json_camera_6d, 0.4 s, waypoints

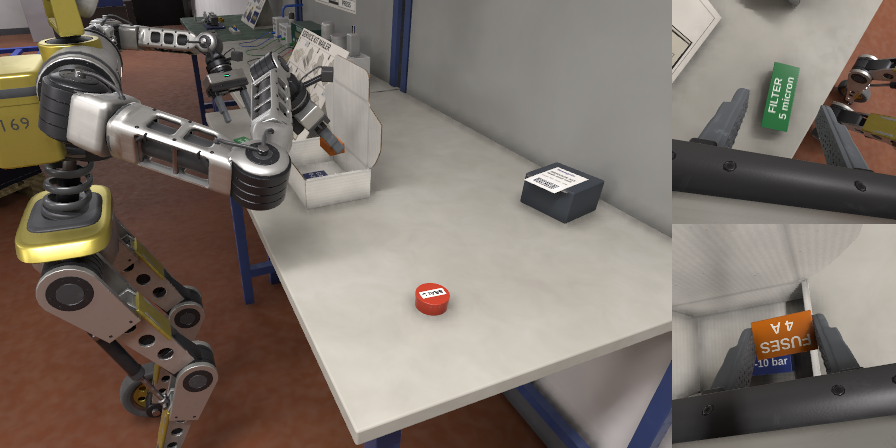R -10 -181 1037, 55 50 67, 42 52 -74, 54. L -269 -304 1321, 39 92 6, -75 35 -56, 66. Base. Camera 528, -1 -85 -52
{"right": {"position": [-0.010, -0.181, 1.037], "rotation": [0.719, -0.692, -0.071, 0.425, 0.518, -0.743], "gripper": 0.054}, "left": {"position": [-0.269, -0.304, 1.321], "rotation": [0.539, -0.176, -0.824, -0.749, 0.348, -0.564], "gripper": 0.066}, "base": [0.000, 0.000, 0.000]}

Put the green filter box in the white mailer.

{"right": {"position": [-0.052, -0.226, 1.156], "rotation": [0.761, -0.648, -0.045, 0.363, 0.482, -0.797], "gripper": 0.046}, "left": {"position": [-0.268, -0.297, 1.323], "rotation": [0.538, -0.177, -0.824, -0.749, 0.348, -0.564], "gripper": 0.066}, "base": [0.000, 0.000, 0.000]}
